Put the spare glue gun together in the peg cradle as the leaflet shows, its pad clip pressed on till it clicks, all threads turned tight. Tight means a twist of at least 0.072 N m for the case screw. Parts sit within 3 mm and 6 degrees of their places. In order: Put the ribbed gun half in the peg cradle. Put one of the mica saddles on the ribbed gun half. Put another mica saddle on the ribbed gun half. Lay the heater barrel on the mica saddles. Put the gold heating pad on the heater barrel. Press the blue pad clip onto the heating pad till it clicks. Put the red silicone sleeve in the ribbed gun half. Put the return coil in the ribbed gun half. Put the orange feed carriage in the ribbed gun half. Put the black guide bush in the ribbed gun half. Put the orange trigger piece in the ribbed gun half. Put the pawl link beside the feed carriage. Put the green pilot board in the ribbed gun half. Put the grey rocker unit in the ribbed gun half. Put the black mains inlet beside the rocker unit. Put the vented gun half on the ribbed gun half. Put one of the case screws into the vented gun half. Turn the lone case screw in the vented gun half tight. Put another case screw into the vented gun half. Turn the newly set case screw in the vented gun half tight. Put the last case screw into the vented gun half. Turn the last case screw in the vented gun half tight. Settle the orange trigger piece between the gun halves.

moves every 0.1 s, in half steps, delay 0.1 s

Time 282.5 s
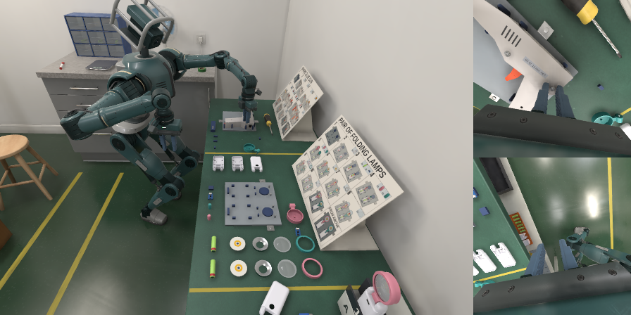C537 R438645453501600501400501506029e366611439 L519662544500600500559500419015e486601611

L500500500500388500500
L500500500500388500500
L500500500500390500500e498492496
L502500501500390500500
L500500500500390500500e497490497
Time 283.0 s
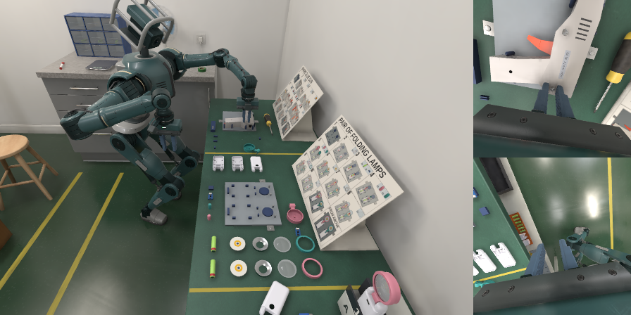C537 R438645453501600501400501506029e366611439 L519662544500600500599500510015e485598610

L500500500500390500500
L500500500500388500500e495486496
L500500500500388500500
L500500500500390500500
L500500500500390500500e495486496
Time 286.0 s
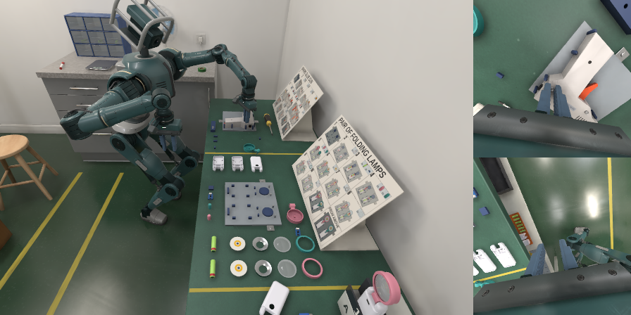C537 R438645453501600501400501506029e366611439 L519662544500600500464500593008e483592608

L500500500500612500500
L500500500500610500500e503508503
L500500500500612500500
L500500500500610500500
L500500500502610501500e502514504
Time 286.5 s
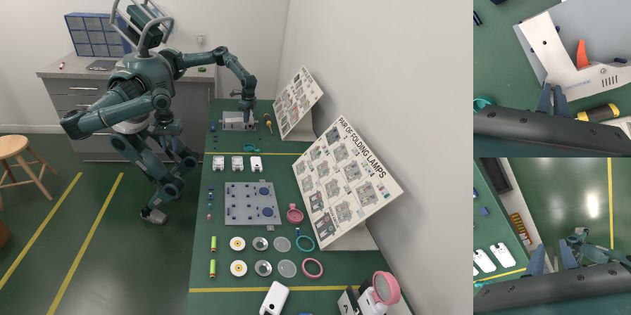C537 R438645453501600501400501506029e366611439 L519662544500600500563500577008e484595610

L500500500500610500500
L500500500500612500500e502506501
L500500500500612500500
L500500500500612500500
L500500500500610500500e503508500
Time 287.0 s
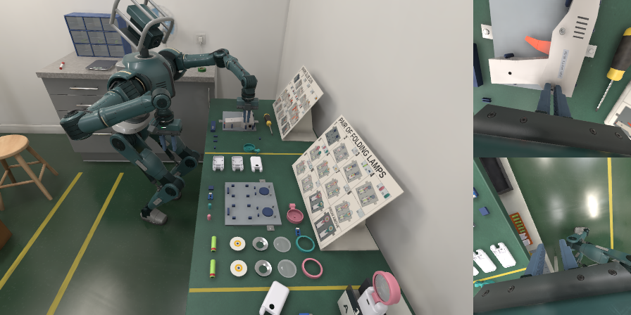C537 R438645453501600501400501506029e366612439 L519662544499600500599500485008e485598610

L500500500500612500500
L500500500500612500500
L500500500500612500500e502508501
L500500500500610500500
L500500500500612500500e500502500
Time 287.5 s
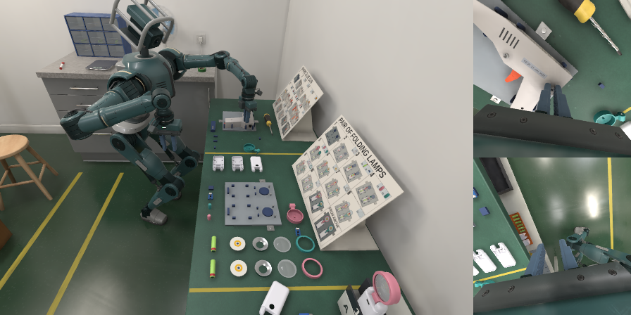C537 R438645453501600501400501506029e366611439 L519662544500600500537500407008e486601611

L500500500500610500500
L500500500500610500500
L500500500500612500500e502508501
L500500500500612500500
L500500500500588500500
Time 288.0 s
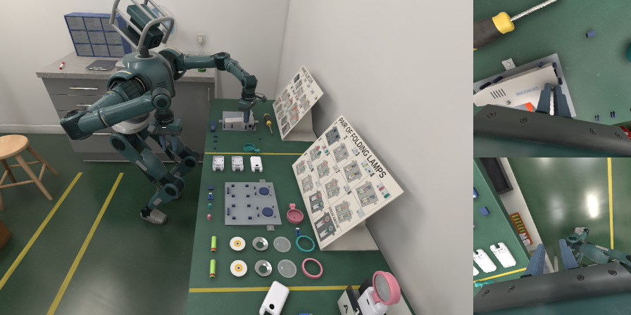C537 R438645453501600501400501506029e366611439 L519662544500600500438500421008e486603611

L500500500500540500500
L500500500500510500500
hold
hold
L500500500500500500510
L500500500500500500507
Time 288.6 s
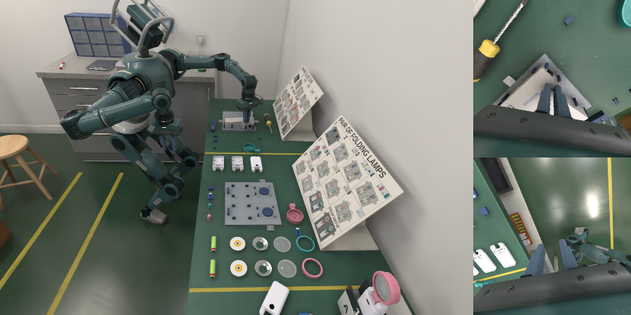C537 R438645453501600501400501506029e366611439 L519662544500600500418500442008e486604611

hold
hold
L500500500500476500500e498492499
L500500500500434500500
L500500500500406500500
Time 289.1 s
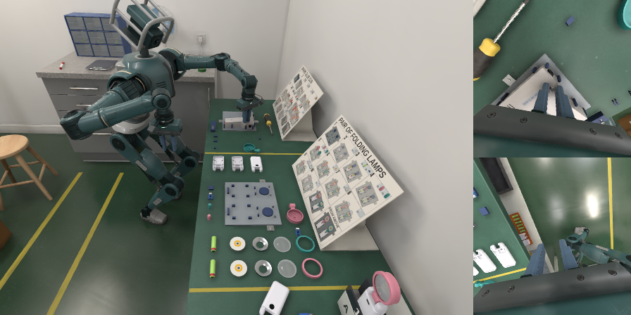C537 R438645453501600501400501506029e366611439 L519662544500600500423500437015e486603611

L500500500500398500500e498490499
L500500500500398500500
L500500500500398500500
L500500500500396500500e498494499
L500500500500396500500
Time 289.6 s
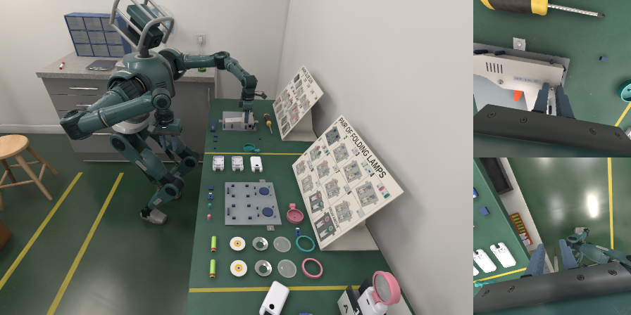C537 R438645453501600501400501506029e366611439 L519662544500600500504500400015e486602611

L498500499500398500500
L500500500500396500500e498490499
L502500501500396500500
L500500500500396500500e497488497
L500500500500398500500
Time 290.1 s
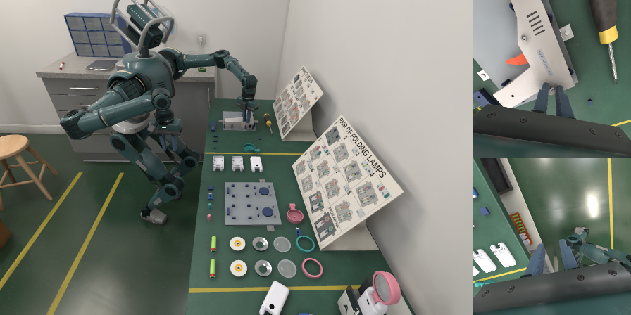C537 R438645453501600501400501506029e366611439 L519662544500600500585500447015e486600611

L498500499500396500500
L500500500500396500500e497490497
L500500500500396500500
L500500500500396500500
L500500500500396500500e497488497
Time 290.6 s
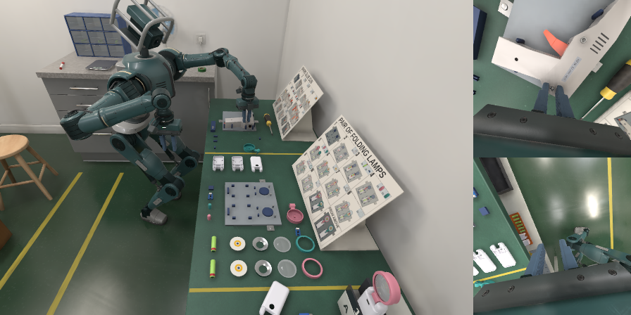C537 R438645453501600501400501506029e366612439 L519662544500600500592500540015e485597610

L500500500500396500500
L500500500500396500500e495486496
L500500500500396500500
L500500500500396500500
L500500500498396499500e497486495
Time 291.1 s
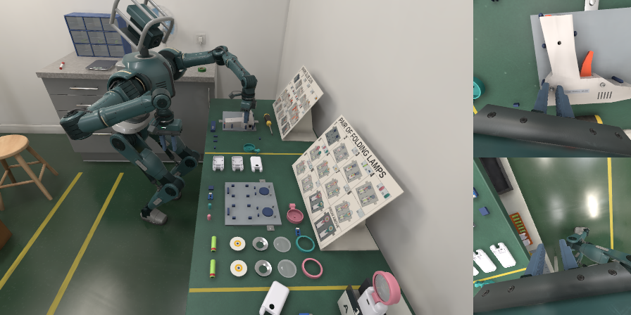C537 R438645453501600501400501506029e366611439 L519662544500600500518500598015e484594609

L502500501498398499500
L500500500500396500500
L500500500500398500500e494486492
L500500500500398500500
L500500500500398500500
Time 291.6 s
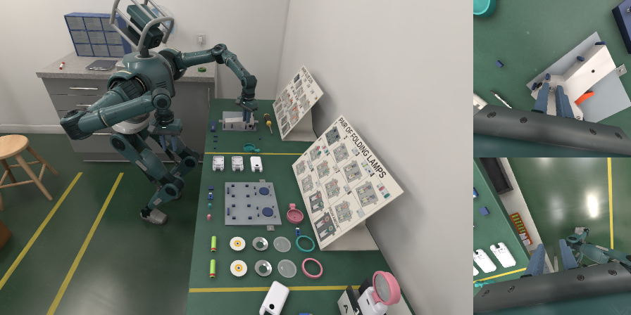C537 R438645453501600501400501506029e366611439 L519662544500600500429500570015e483591608

L500500500500420500500e495488493
L500500500500460500500
hold
hold
L500500500500500500485
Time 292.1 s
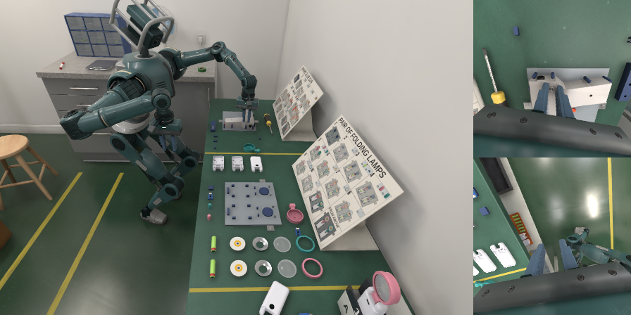C537 R438645453501600501400501506029e366611439 L519662544499600500402499522015e482589606

hold
hold
hold
L500500500500524500500
L500500500500566500500
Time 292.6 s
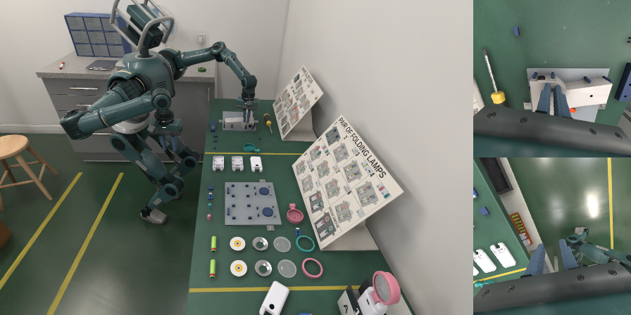C537 R438645453501600501400501506029e366611439 L519662544499600500402499521008e482589606

L500500500500594500500e505510507
L500500500500602500500
L500500500500602500500
L500500500500604500500e503510505
L500500500500604500500
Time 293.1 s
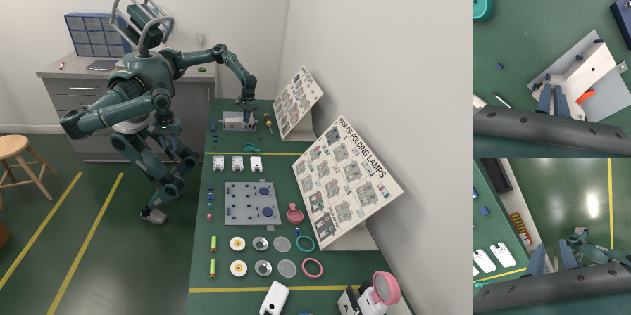C537 R438645453501600501400501506029e366611439 L519662544500600500447500585008e483592608

L500500500500604500500
L500500500500604500500e505510504
L500500500500604500500
L500500500500604500500
L500500500500604500500e503508500
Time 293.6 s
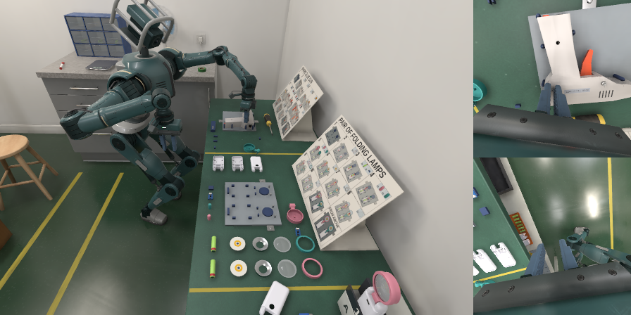C537 R438645453501600501400501506029e366611439 L519662544500600500540500591008e484595610

L500500500500604500500
L500500500500604500500
L500500500500602500500
L500500500500604500500e501504498
L500500500500604500500
